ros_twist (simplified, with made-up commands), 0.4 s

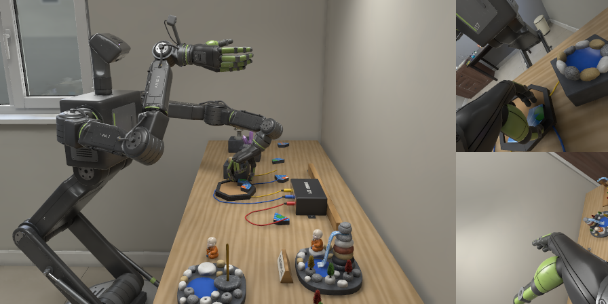R 558 -95 535, 72 67 15, 69 -69 -23, 96, tips 15 -12 123, 21 106 124, 4 106 125, -13 107 122, -28 104 102. L 504 145 39, -2 -2 -100, 95 30 -2, 44, tips 15 -17 124, 24 -76 126, 7 -76 126, -10 -40 65, -21 -38 58. Base. Camera 906 -1349 579, -28 92 -27, 96 29 -1

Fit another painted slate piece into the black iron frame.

right_twist: {linear: {x: 0.000, y: -0.001, z: 0.000}, angular: {x: 0.00, y: 0.00, z: 0.00}}
right_gripper: {position: 0.096}
right_thumb: {thumb_x: 0.000, thumb_y: 0.000, thumb_z: 0.000}
right_index: {index_x: 0.000, index_y: 0.000, index_z: 0.000}
right_middle: {middle_x: 0.000, middle_y: 0.000, middle_z: 0.000}
right_ring: {ring_x: 0.000, ring_y: 0.000, ring_z: 0.000}
right_little: {little_x: 0.000, little_y: 0.000, little_z: 0.000}
left_twist: {linear: {x: -0.010, y: 0.043, z: 0.199}, angular: {x: 0.01, y: -0.38, z: -0.04}}
left_gripper: {position: 0.055}
left_thumb: {thumb_x: 0.000, thumb_y: 0.013, thumb_z: 0.000}
left_index: {index_x: 0.000, index_y: -0.015, index_z: 0.000}
left_middle: {middle_x: 0.000, middle_y: -0.015, middle_z: 0.000}
left_ring: {ring_x: 0.000, ring_y: 0.000, ring_z: 0.000}
left_little: {little_x: 0.000, little_y: 0.000, little_z: 0.000}
cmd_vel: {linear: {x: 0.000, y: 0.000}, angular: {z: 0.000}}
